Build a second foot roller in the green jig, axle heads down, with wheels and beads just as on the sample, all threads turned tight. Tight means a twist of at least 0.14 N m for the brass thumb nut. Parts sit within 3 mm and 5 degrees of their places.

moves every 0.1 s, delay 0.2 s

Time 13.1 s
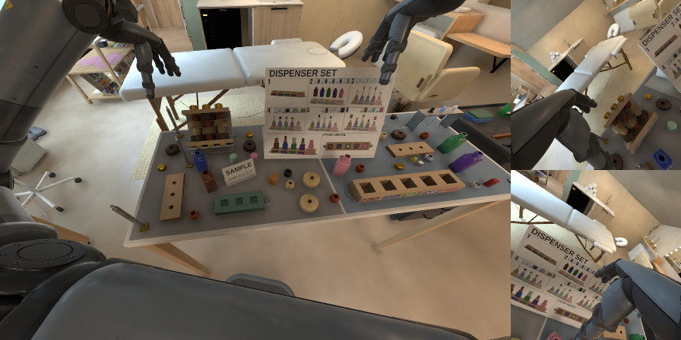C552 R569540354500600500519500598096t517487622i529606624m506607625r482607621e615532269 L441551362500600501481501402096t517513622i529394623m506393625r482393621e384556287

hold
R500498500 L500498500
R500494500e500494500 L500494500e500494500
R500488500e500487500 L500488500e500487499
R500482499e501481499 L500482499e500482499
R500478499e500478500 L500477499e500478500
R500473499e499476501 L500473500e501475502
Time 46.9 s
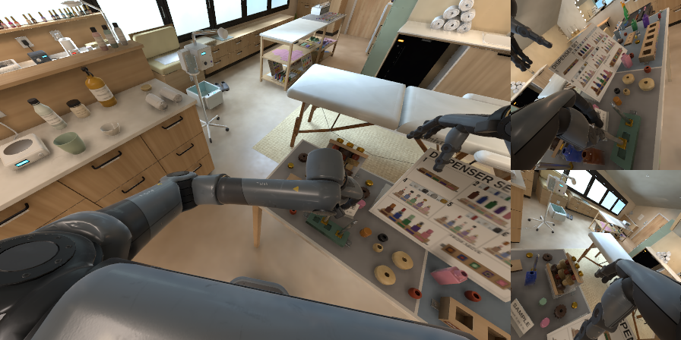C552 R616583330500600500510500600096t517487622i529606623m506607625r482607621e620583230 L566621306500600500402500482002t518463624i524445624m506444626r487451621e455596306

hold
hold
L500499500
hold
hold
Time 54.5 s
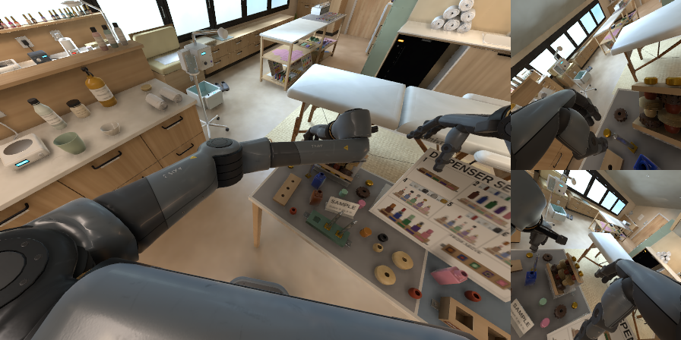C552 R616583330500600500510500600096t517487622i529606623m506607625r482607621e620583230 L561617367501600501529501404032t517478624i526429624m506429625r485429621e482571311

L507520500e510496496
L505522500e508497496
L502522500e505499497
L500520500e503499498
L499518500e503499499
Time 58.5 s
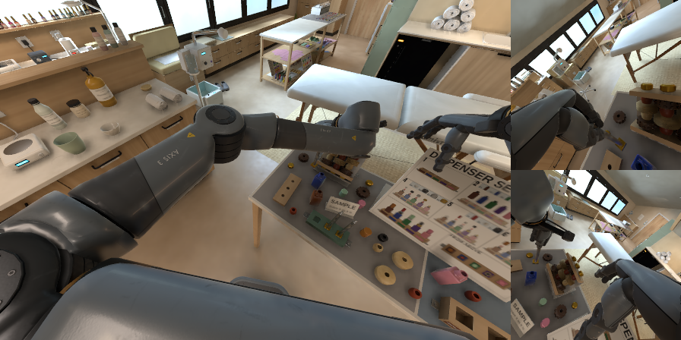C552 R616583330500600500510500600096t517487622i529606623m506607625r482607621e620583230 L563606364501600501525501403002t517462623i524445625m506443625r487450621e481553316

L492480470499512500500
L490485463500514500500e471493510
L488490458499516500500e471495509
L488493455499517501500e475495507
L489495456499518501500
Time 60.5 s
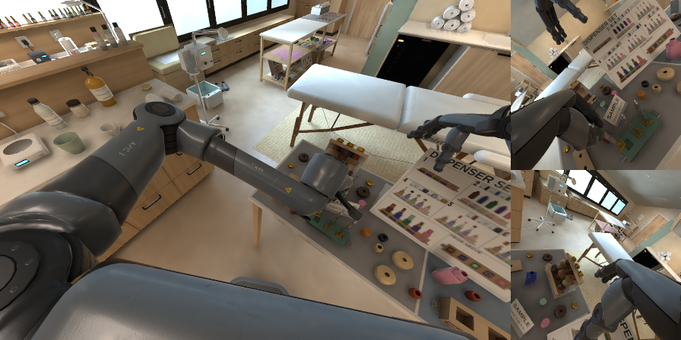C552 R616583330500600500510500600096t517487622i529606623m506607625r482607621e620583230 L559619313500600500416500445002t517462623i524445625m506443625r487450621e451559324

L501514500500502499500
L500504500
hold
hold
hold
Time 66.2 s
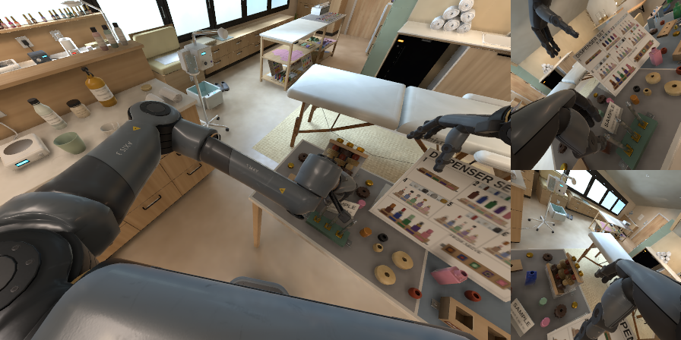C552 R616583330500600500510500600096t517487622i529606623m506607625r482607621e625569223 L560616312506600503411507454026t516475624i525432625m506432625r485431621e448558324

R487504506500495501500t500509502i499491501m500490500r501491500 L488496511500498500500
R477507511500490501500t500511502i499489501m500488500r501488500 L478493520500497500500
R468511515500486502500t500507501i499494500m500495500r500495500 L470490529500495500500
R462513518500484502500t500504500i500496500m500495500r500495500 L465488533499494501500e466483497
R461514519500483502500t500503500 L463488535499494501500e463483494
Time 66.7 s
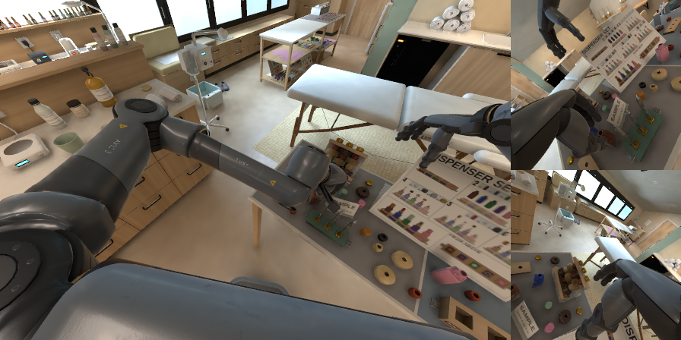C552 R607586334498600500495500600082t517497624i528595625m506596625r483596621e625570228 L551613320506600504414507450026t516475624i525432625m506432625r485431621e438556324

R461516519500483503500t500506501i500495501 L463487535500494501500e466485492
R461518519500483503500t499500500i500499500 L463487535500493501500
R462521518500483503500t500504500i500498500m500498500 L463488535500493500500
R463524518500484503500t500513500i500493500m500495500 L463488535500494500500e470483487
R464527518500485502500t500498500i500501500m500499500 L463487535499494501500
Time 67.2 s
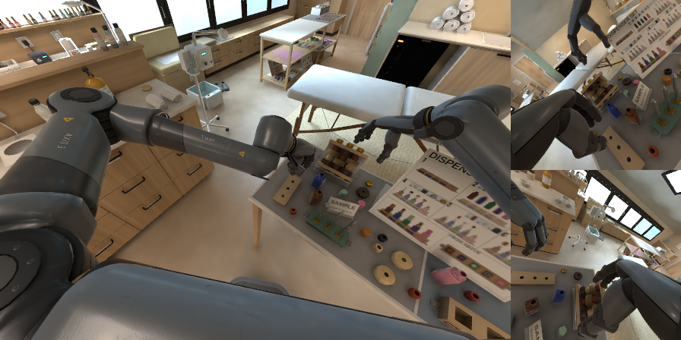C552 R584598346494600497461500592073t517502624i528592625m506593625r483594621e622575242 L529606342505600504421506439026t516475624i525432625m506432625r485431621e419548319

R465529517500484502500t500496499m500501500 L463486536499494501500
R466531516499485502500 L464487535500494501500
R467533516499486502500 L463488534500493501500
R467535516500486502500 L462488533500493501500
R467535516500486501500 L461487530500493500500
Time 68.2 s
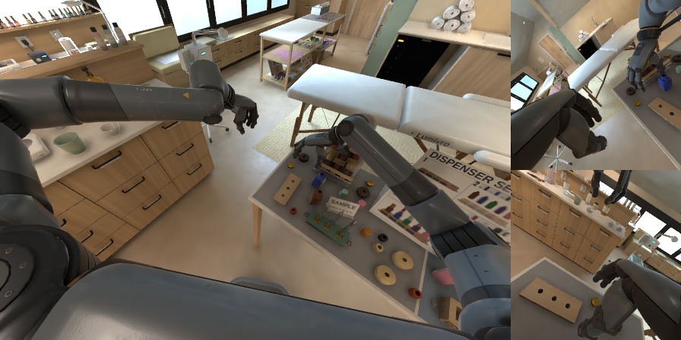C552 R549635363492599489420500560075t517501623i528593625m506593625r483594621e601589270 L486592374502600502440503420026t516475624i525432625m506432625r485431621e397534303

R498532501501499500500 L454491502500492500500
R500524499 L453491498499491500500
R500514499 L451491495499491501500
R500506500 L450492492499491501500
L449493490499491501500
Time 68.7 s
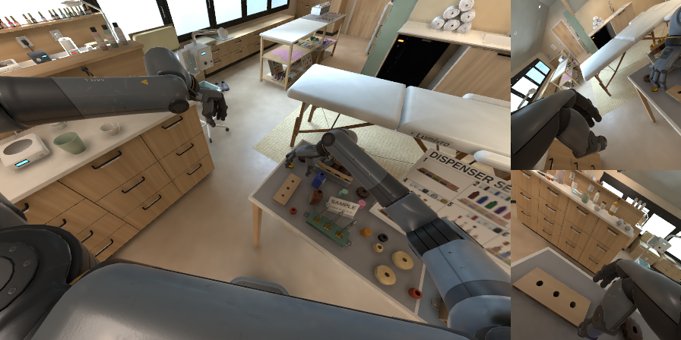C552 R548648364492599489419500558075t517501623i528593625m506593625r483594621e595594272 L463588374502600502452503412026t516475624i525432625m506432625r485431621e386530288

L449492489499491500500
L450492490499491500500
L452493490499491501500
L456493491499492501500
L468495494499494501500
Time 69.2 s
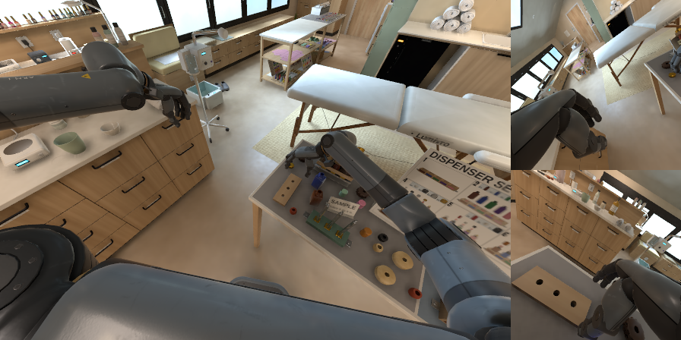C552 R548648364492599489419500558075t517501623i528593625m506593625r483594621e595594272 L435584369501600501468502405026t516475624i525432625m506432625r485431621e380525268

L480497497499496500500
L490499499500498500500
hold
hold
hold
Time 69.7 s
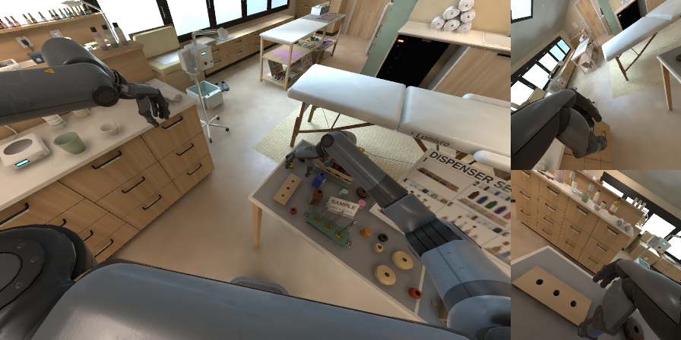C552 R548648364492599489419500558075t517501623i528593625m506593625r483594621e595594272 L424582367501600501474501403026t516475624i525432625m506432625r485431621e379524262

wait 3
R500503499
R500508497499501500500
R500515495
R500519493500501500500
R500521494500501500500
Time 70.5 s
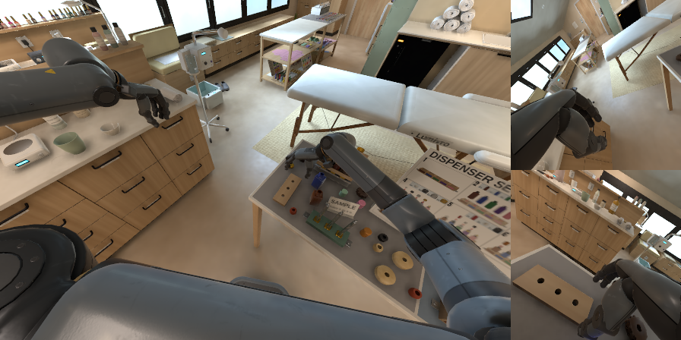C552 R548652363492599488419500559075t517501623i528593625m506593625r483594621e595595271 L424582367500600501474501403026t516475624i525432625m506432625r485431621e379524262

R500519497
R500514499
R500508500
R500503500
R500501500 L500500499
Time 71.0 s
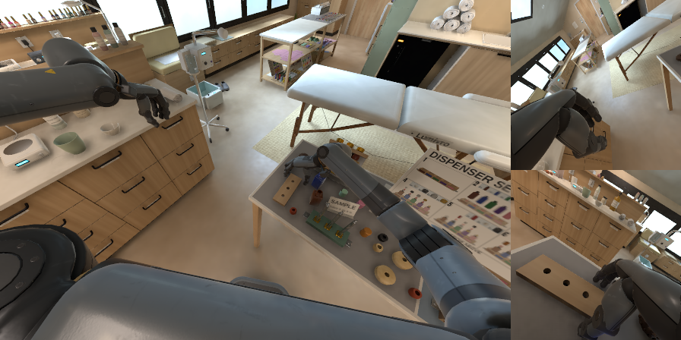C552 R548660361491599488420500560075t517501623i528593625m506593625r483594621e593597270 L424582367500600501474501403026t516475624i525432625m506432625r485431621e379524262

Rt500504500i500499500m500497500r500497500
Rt500509500i499493500m500492500r501492500
Rt500513500i499490500m500488500r501488500
Rt500512500i499490500m500488500r501488500
Rt500504500i499490500m500495500r501490500
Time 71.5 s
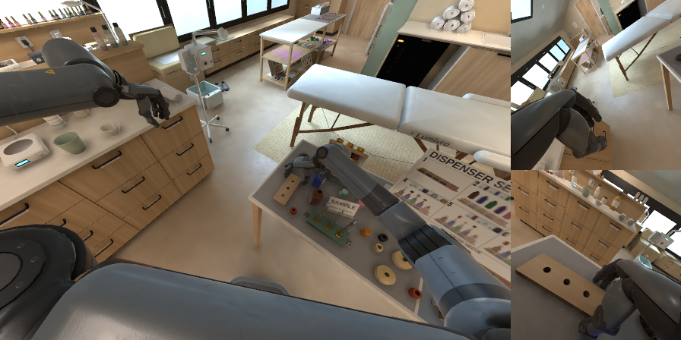C552 R548661361492599488420500560061t517508623i527587625m506586625r484586621e593598270 L424582367500600501474501403026t516475624i525432625m506432625r485431621e379524262

Rt500503500i500499500m500499500r500496500
Rt501517498i500494499m500496499
Rt502530494i499488498m500493498
Rt502532493i499485498m500490498
Rt503533492i499481497m500486497
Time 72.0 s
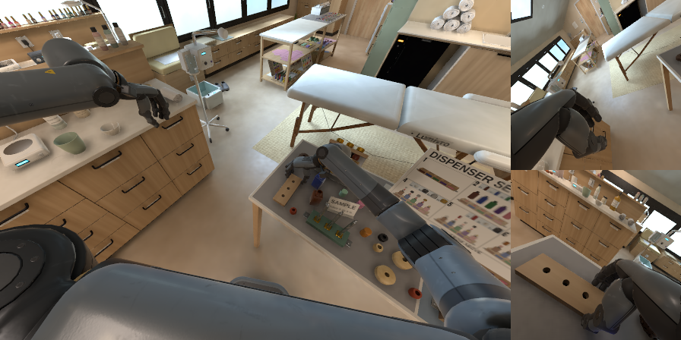C552 R548661361492599488420500560052t517514623i527582625m506583625r485578621e593598270 L424582367500600501474501403026t516475624i525432625m506432625r485431621e379524262

Rt502523494i499487498m500487498r500495500
Rt502521495i499488498
Rt502515497i499492499m500492500
Rt502511498i500495499m500493500
Rt501504499i500501500m500498500r500504500
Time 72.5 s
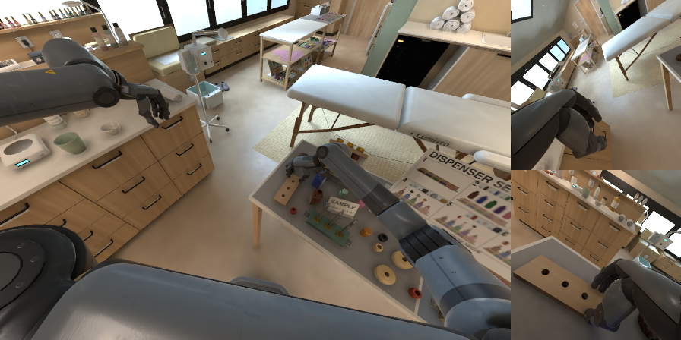C552 R548659362491599489420500560040t516521623i526575624m506579624r485574621e593597270 L424582367500600501474501403026t516475624i525432625m506432625r485431621e379524262

Rt501490501i501510501m500507501r499513500
Rt500481501i502516501m500514501r498518500
Rt500478501i501515500m500515501r499515500
Rt500477499
Rt500491499m500503499
Rt500499500
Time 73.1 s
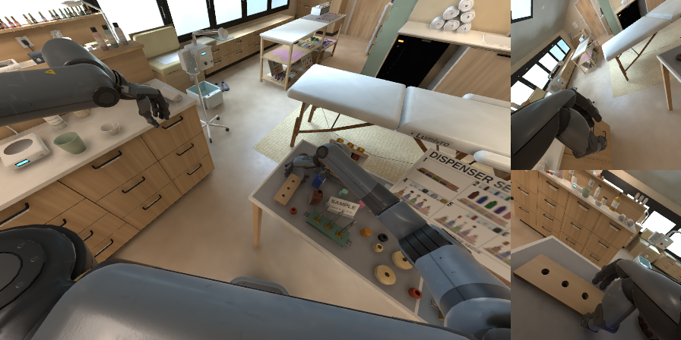C552 R548661361492599488420500560075t517500624i528592625m506593625r483592621e593598270 L424582367500600501474501403026t516475624i525432625m506432625r485431621e379524262

Rt500503500
hold
hold
hold
hold
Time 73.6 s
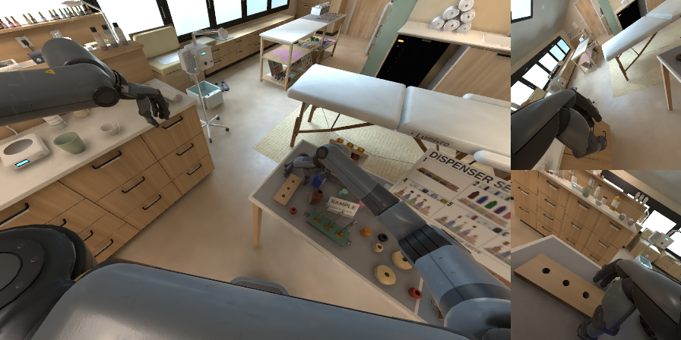C552 R548661361492599488420500560076t517500623i528593625m506593624r483593621e593598270 L424582367500600501474501403026t516475624i525432625m506432625r485431621e379524262

R500494500
R500486500
R502480502
R504477504
R504480505
R503486504
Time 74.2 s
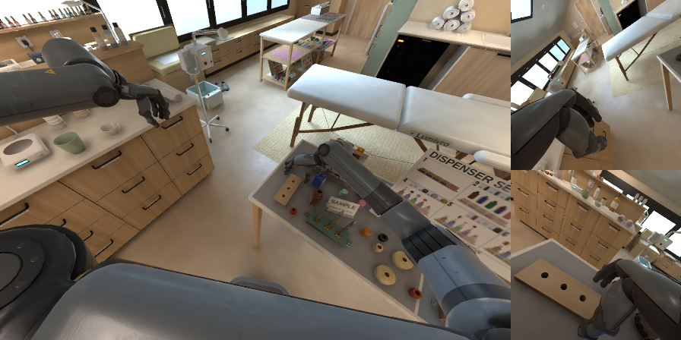C552 R548654362492599488420500560076t517500623i528593625m506593624r483593621e595595270 L424582367500600501474501403026t516475624i525432625m506432625r485431621e379524262

R501493502
hold
hold
hold
hold
hold
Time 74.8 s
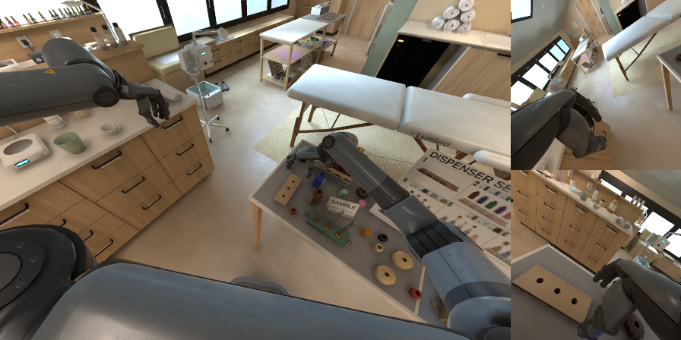C552 R549649363492599488420500560076t517500623i528593625m506593624r483593621e596594271 L424582367500600501474501403026t516475624i525432625m506432625r485431621e379524262

hold
R500503499
R499507497
R498514495
R497519495
R498520496
R499518498500499500500
R499512499
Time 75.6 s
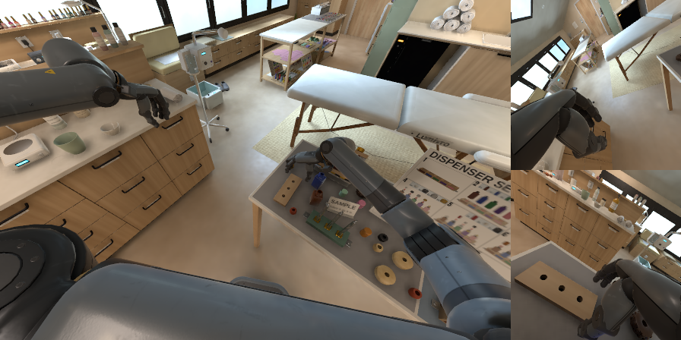C552 R548656361492599488420500560076t517500623i528593625m506593624r483593621e594597270 L424582367500600501474501403026t516475624i525432625m506432625r485431621e379524262

R500507500
hold
hold
Rt500504500i500497500m500497500r500498500
R500500500t500510500i499492500m500491500r501492500
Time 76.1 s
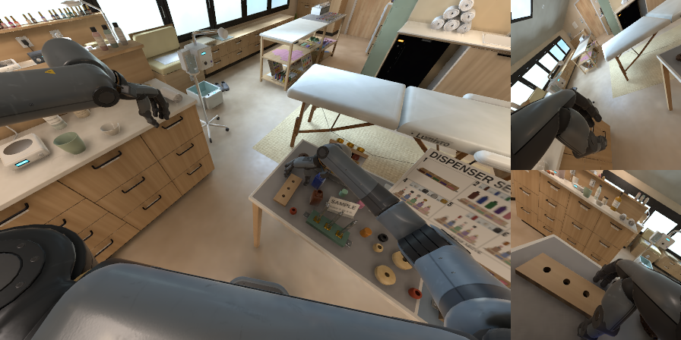C552 R548661361492599488419500559076t517500623i528593625m506593624r483593621e593598270 L424582367500600501474501403026t516475624i525432625m506432625r485431621e379524262

Rt500513500i499488500m500488500r501489500
Rt500513500i499488500m500488500r501489500
Rt500503500i500499500m500499500r501494500
Rt501512499i500495500m500498500r500496500
Rt502525496i499488499m500495499
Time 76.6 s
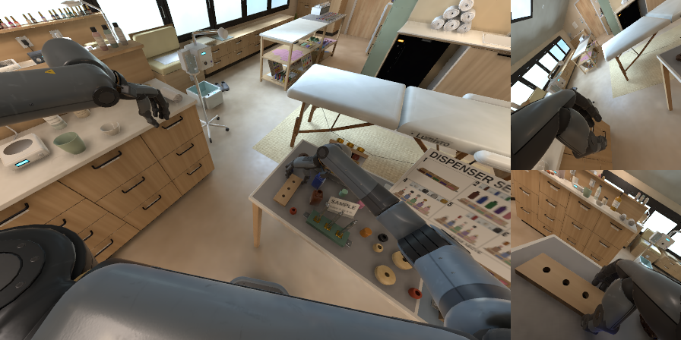C552 R548661361492599488419500559055t517511623i527583625m506583624r484580621e593598270 L424582367500600501474501403026t516475624i525432625m506432625r485431621e379524262

Rt502532493i499482497m500491498
hold
Rt503531493i498479497m500487498r500497500
Ri499486498r500495500
Rt503520495i499488498m500491499
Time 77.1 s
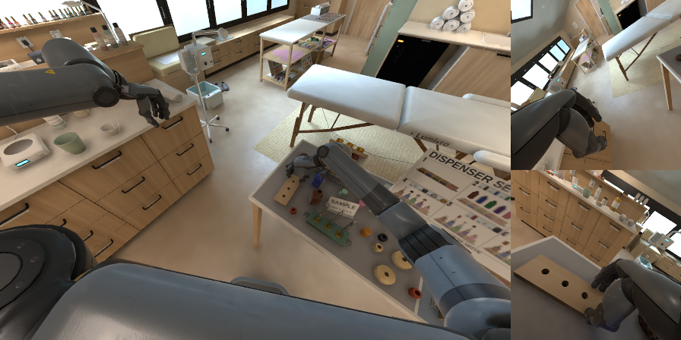C552 R548660361492599489419500559040t516522622i526576624m506581623r485578621e593597270 L424582367500600501474501403026t516475624i525432625m506432625r485431621e379524262

Rt502513498i499492499m500493500
Rt502510498i500495499m500495500
Rt501503500i500499500m500499501r500504500
Rt501490501i501510501m500508501r499513500
Rt501480501i502517500m500513501r499515500
Rt500478501i502517500m500514501r499515500
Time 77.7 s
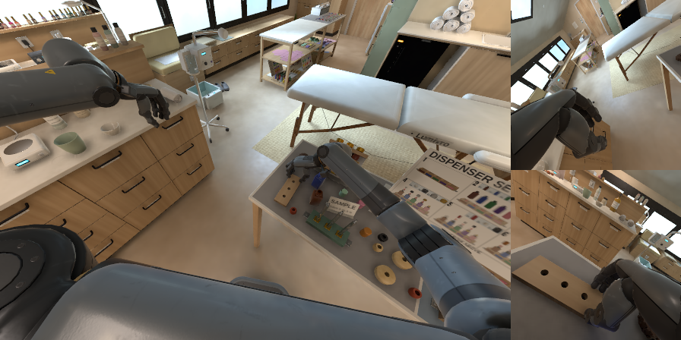C552 R548659362491599489419500559041t516521623i526577625m506580624r485579622e593597270 L424582367500600501474501403026t516475624i525432625m506432625r485431621e379524262

Rt500477499m500508500
Rt500489499i500503500
Rt500499500 L501499500
R500499499m500499500
Rt500503500
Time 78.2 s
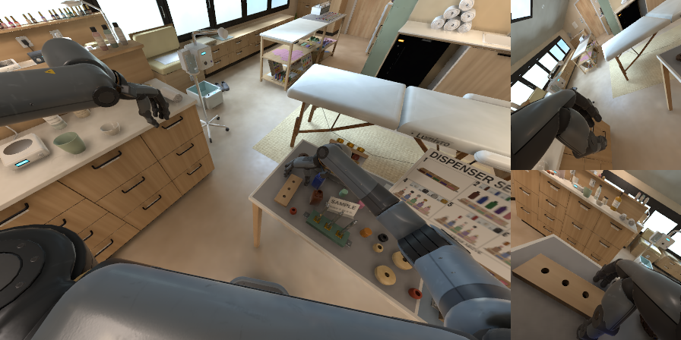C552 R548661361492599488419500559079t517498624i528593625m506594625r483593622e593598270 L424582367500600501474501403026t516475624i525432625m506432625r485431621e379524262

R500500500
hold
hold
R500494500
R500486501
R502480503
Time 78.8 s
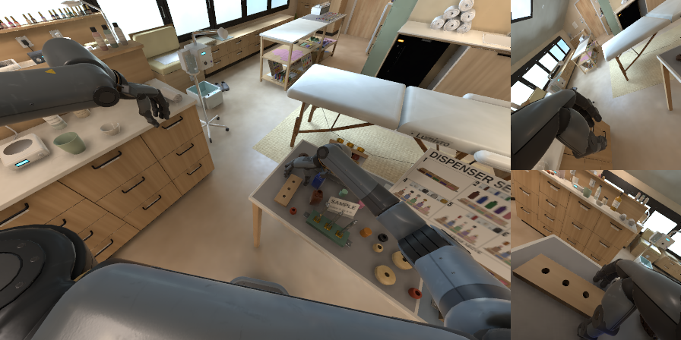C552 R548659361492599488419500559076t517500623i528593625m506593625r483593622e593598270 L424582367500600501474501403026t516475624i525432625m506432625r485431621e379524262

R503477504
R503480504
R502486503
R502493502
hold
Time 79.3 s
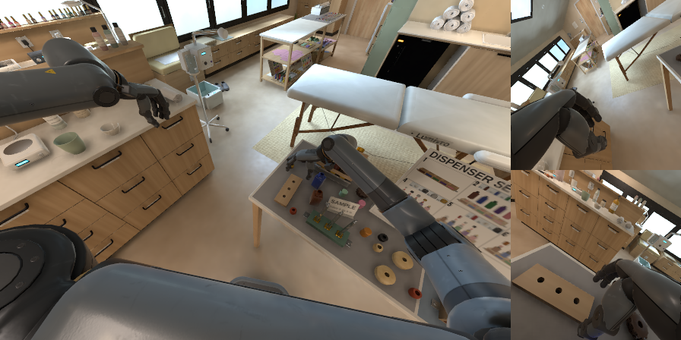C552 R549650363492599488419500559076t517500623i528593625m506593625r483593622e595595271 L424582367500600501474501403026t516475624i525432625m506432625r485431621e379524262

hold
R500500500
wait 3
R500503499
R499508497
R498514495500499500500
R497518495500498500500
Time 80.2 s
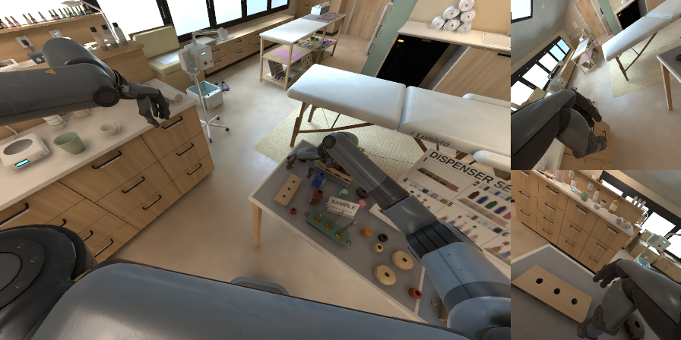C552 R549651362492599488419500559076t517500623i528593625m506593625r483593622e595595271 L424582367500600501474501403026t516475624i525432625m506432625r485431621e379524262

R497519496e497502500
R498518498
R500513499
R500508499
hold
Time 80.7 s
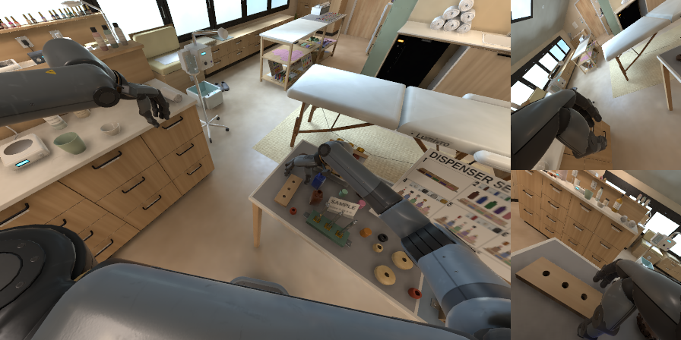C552 R548660361492599488418500557076t517500623i528593625m506593625r483593622e593597270 L424582367500600501474501403026t516475624i525432625m506432625r485431621e379524262

hold
Rt500503500i500498500m500498500r500499499
Rt500509500i499493500m500492500r501493499
Rt500513500i499489500m500488500r501489500
R500500500t500512500i499489500m500488500r501488500
Rt500510500i499489500m500494500r501489500
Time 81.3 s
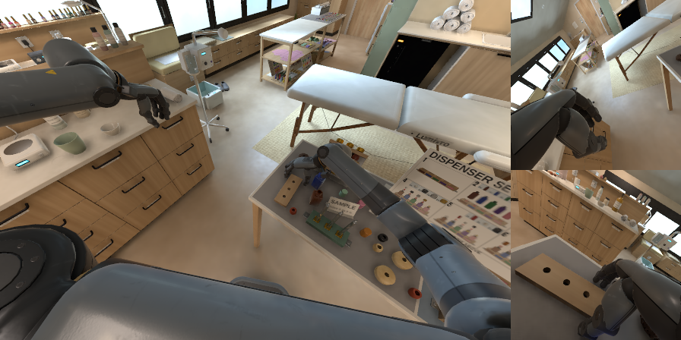C552 R548661361492599488418500557067t517505624i527589625m506588625r484589621e593597270 L424582367500600501474501403026t516475624i525432625m506432625r485431621e379524262

Rt500499500i500501500m500499500r500495500
Rt500511499i500496499m500497499r500497500
Rt501524496i499489498m500493498
Rt502533493i499482497m500490497
hold
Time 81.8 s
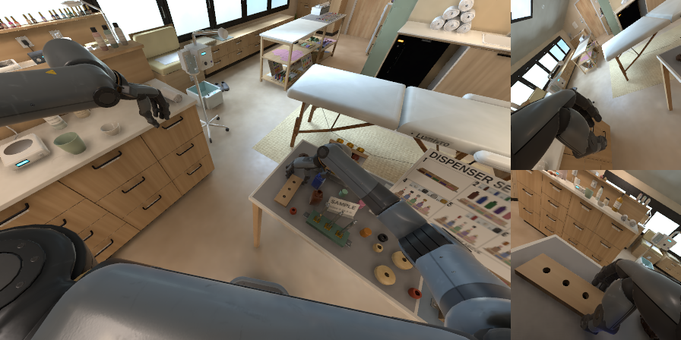C552 R548661361492599488418500557054t517512623i527582625m506582625r485578621e593597270 L424582367500600501474501403026t516475624i525432625m506432625r485431621e379524262

Rt503533492i498480497m500486497r500497500
Rm500485497
Rt504531493
Rt503525494r500498500
Rt502515497i500494499m500495500r500503500
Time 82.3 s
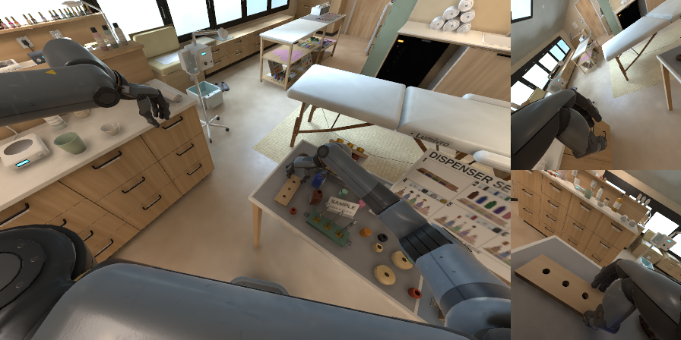C552 R548660361492599488418500558039t516520623i526575624m506578624r485575621e593597271 L424582367500600501474501403026t516475624i525432625m506432625r485431621e379524262

Rt501495501i501508501m500507501r499512501
Rt501482501i502517501m500514501r499516501
Rt501478500i502519500m500516501r499515500
Rt501476499m500511500
Rt500484499m500504500 L500500500
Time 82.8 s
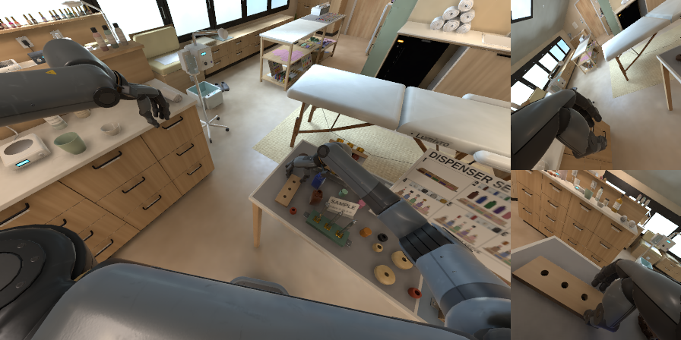C552 R548661361492599488418501557070t517505624i528591625m506592625r484591622e593597271 L424582367500600501474501403026t516475624i525432625m506432625r485431621e379524262

R500500500500500500500t500497500i500501500
Rt500503500m500499500
Ri500499500
Rt500503500
hold
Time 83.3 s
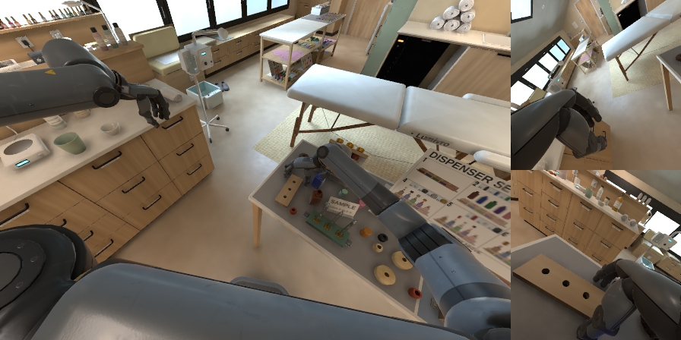C552 R548661361492599488418501557077t517500623i528593625m506593625r483593621e593597271 L424582367500600501474501403026t516475624i525432625m506432625r485431621e379524262

hold
R500493500
R501486500
R502480502
R503477504
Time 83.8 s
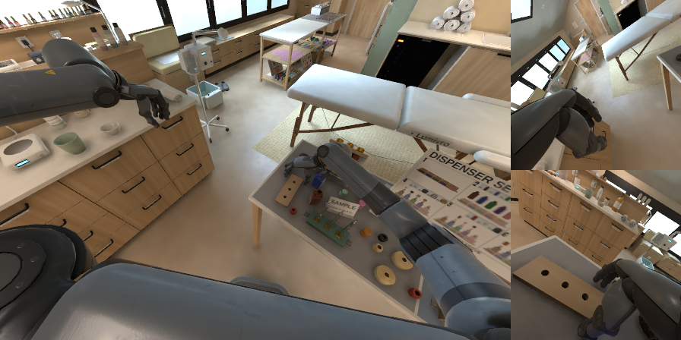C552 R549657361492599488418501557076t517501623i528593625m506593625r483593621e594596270 L424582367500600501474501403026t516475624i525432625m506432625r485431621e379524262

R503480505
R503486504
R502493502
hold
hold
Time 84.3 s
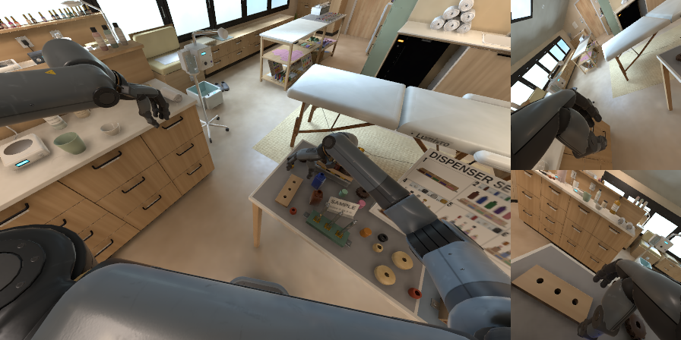C552 R550649363492599488418501557076t517501623i528593624m506593625r483593621e596594271 L424582367500600501474501403026t516475624i525432625m506432625r485431621e379524262

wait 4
R499503499
R499508498
R499514496500499500500
R498519494
R498520495
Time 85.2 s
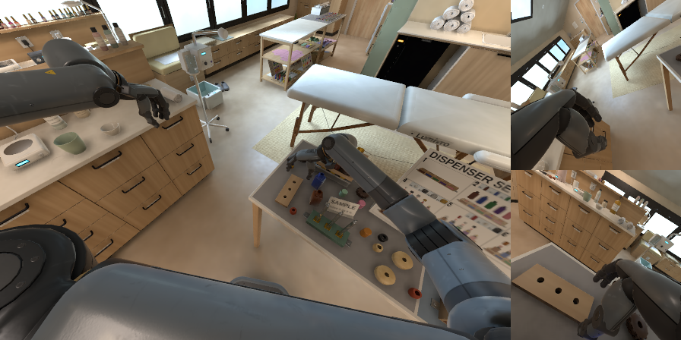C552 R549653362492599488418501557076t517501623i528593624m506593625r483593621e595595271 L424582367500600501474501403026t516475624i525432625m506432625r485431621e379524262

R499517498
R500512500
R500508500
hold
hold
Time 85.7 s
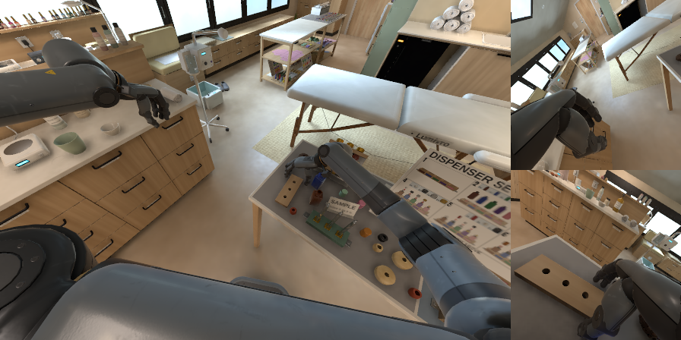C552 R549661361492599488418501557076t517501623i528593625m506593625r483593621e593597270 L424582367500600501474501403026t516475624i525432625m506432625r485431621e379524262

Rt500505500i500496500m500497500r500498500
Rt500510500i499491500m500492500r501493500
Rt500513500i499487500m500488500r501489500
Rt500513500i499487500m500488500r501489500
Rt500503500i500498500m500499500
Rt500512500i500495500m500500499
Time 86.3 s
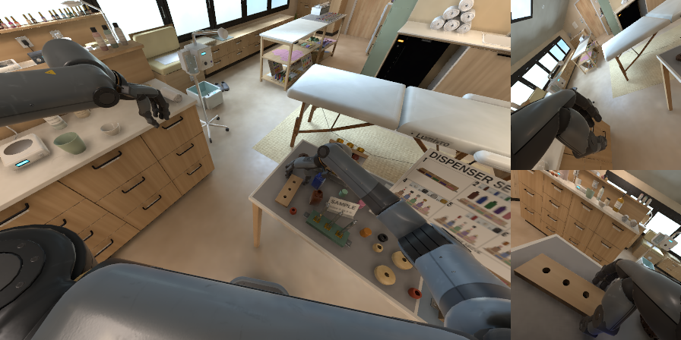C552 R549661361492599488418501557056t517511623i527583625m506584625r484584621e593597270 L424582367500600501474501403026t516475624i525432625m506432625r485431621e379524262

Rt501525497i499488499m500497499
Rt502532494i499483498m500492499
Ri499482497
Rt503531492i498478496m500487498r500496500
Rt502523493i499485497r501493500
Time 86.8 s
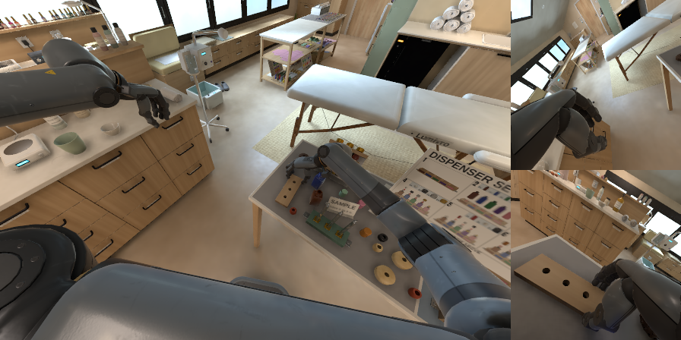C552 R549660361492599488418501557050t516516624i527581625m506584625r484580621e593597271 L424582367500600501474501403026t516475624i525432625m506432625r485431621e379524262

Rt502519495i499487498m500490499
Rt502513497i499491499m500493499
R501505499t502510498i499493499m500495500
Rt501503500i500499500m500499500r500505500
Rt501490501i501510501m500507501r499514500
Rt500480500i502517500m500512500r499515500
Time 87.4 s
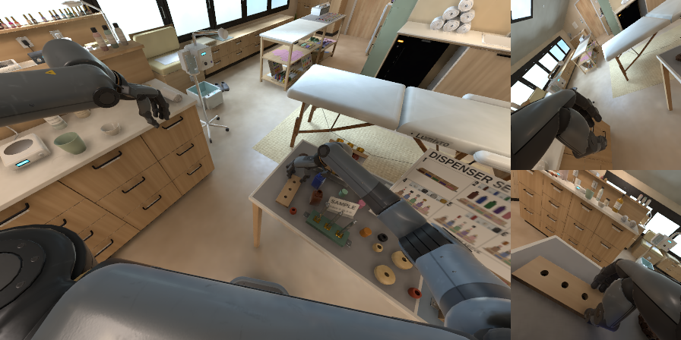C552 R549660361492599488418500557040t516521623i526575624m506580624r485573621e593597271 L424582367500600501474501403026t516475624i525432625m506432625r485431621e379524262

Rt500478500i502518500m500513500r499515499
Rt500476499m500508499
Rt500488499i500503500m500503500
R501499500t500498500r500502500 L501499500
Rt500503500m500499500
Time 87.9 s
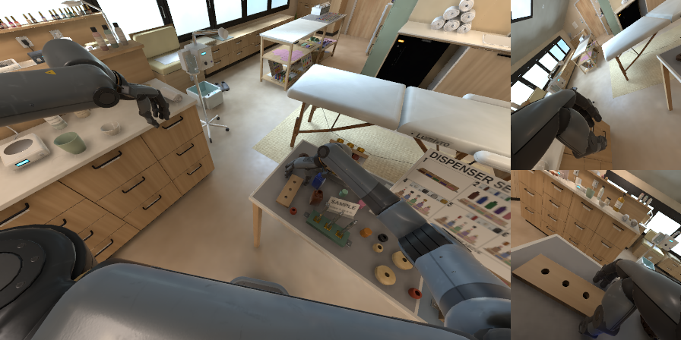C552 R549661360492599488418501557080t517497623i528593625m506594624r483592621e593597270 L424582367500600501474501403026t516475624i525432625m506432625r485431621e379524262

Rt500504501
hold
hold
R500494500
R500487500
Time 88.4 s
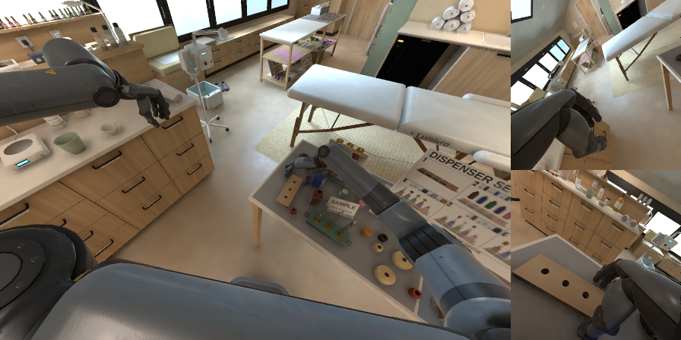C552 R549661360492599488418501557076t517500624i528593625m506593624r483593621e593597270 L424582367500600501474501403026t516475624i525432625m506432625r485431621e379524262

R501480502
R503477505
R503480505
R502486504
R501493502
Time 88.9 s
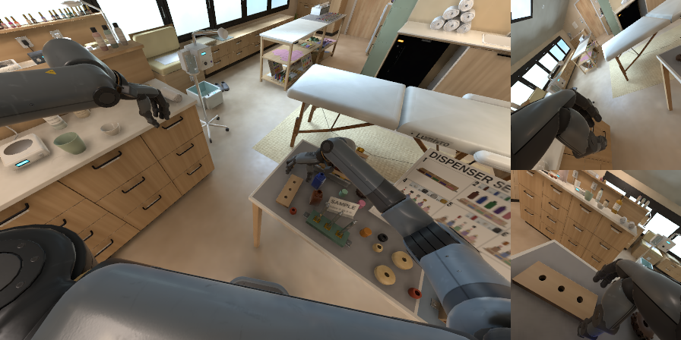C552 R550651362492599488418501557076t517500624i528593625m506593624r483593621e595594271 L424582367500600501474501403026t516475624i525432625m506432625r485431621e379524262

hold
hold
hold
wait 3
R501495499
R501492498
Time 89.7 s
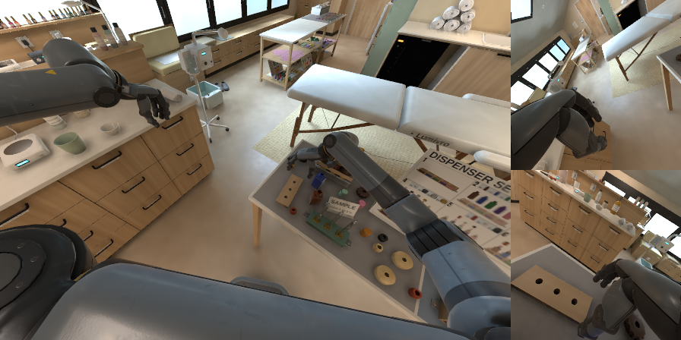C552 R550649363492599488418501557076t517500624i528593625m506593624r483593621e596594272 L424582367500600501474501403026t516475624i525432625m506432625r485431621e379524262

R501500498
R500510499
R499509500
R500503500
hold
